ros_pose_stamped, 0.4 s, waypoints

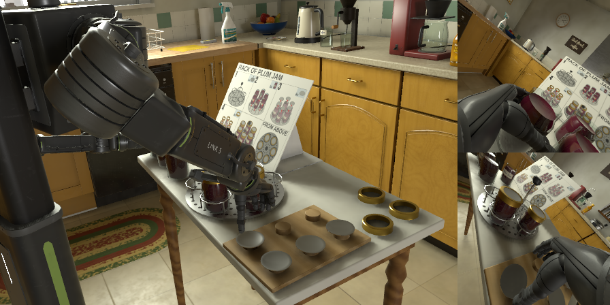R 198 -390 82, 1 0 -100, 96 26 1, 76, tips 13 -5 104, 18 83 105, 3 84 105, -11 84 102, -23 82 89. L 435 188 58, 41 -90 -18, -91 -41 0, 81, tips 13 11 103, 18 -89 104, 3 -90 105, -10 -90 102, -23 -87 86. Base. Camera -354 -848 532, 68 62 -39, 65 -75 -7
right_pose: {position: {x: 0.1979, y: -0.3904, z: 0.0819}, orientation: {x: 0.607, y: 0.795, z: 0.004, w: 0.003}}
right_gripper: {position: 0.0765}
right_thumb: {thumb_x: 0.0127, thumb_y: -0.0053, thumb_z: 0.1044}
right_index: {index_x: 0.0178, index_y: 0.0833, index_z: 0.1052}
right_middle: {middle_x: 0.0034, middle_y: 0.0842, middle_z: 0.1053}
right_ring: {ring_x: -0.0111, ring_y: 0.0840, ring_z: 0.1023}
right_little: {little_x: -0.0229, little_y: 0.0821, little_z: 0.0888}
left_pose: {position: {x: 0.4354, y: 0.1885, z: 0.0576}, orientation: {x: 0.644, y: -0.415, z: 0.540, w: 0.348}}
left_gripper: {position: 0.0806}
left_thumb: {thumb_x: 0.0129, thumb_y: 0.0114, thumb_z: 0.1025}
left_index: {index_x: 0.0177, index_y: -0.0890, index_z: 0.1039}
left_middle: {middle_x: 0.0034, middle_y: -0.0898, middle_z: 0.1053}
left_ring: {ring_x: -0.0102, ring_y: -0.0903, ring_z: 0.1022}
left_little: {little_x: -0.0231, little_y: -0.0871, little_z: 0.0861}
base: {forward: 0.0000, left: 0.0000, turn_left: 0.000}

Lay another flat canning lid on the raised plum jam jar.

right_pose: {position: {x: 0.1932, y: -0.3911, z: 0.0735}, orientation: {x: 0.613, y: 0.790, z: 0.001, w: -0.001}}
right_thumb: {thumb_x: 0.0127, thumb_y: -0.0062, thumb_z: 0.1041}
right_index: {index_x: 0.0178, index_y: 0.0834, index_z: 0.1052}
right_middle: {middle_x: 0.0030, middle_y: 0.0847, middle_z: 0.1054}
right_ring: {ring_x: -0.0110, ring_y: 0.0850, ring_z: 0.1022}
right_little: {little_x: -0.0230, little_y: 0.0834, little_z: 0.0884}
left_pose: {position: {x: 0.4358, y: 0.1883, z: 0.0575}, orientation: {x: 0.645, y: -0.414, z: 0.539, w: 0.349}}
left_thumb: {thumb_x: 0.0125, thumb_y: 0.0106, thumb_z: 0.1022}
left_middle: {middle_x: 0.0034, middle_y: -0.0899, middle_z: 0.1053}
left_little: {little_x: -0.0234, little_y: -0.0883, little_z: 0.0853}
base: {forward: 0.0000, left: 0.0001, turn_left: 0.000}
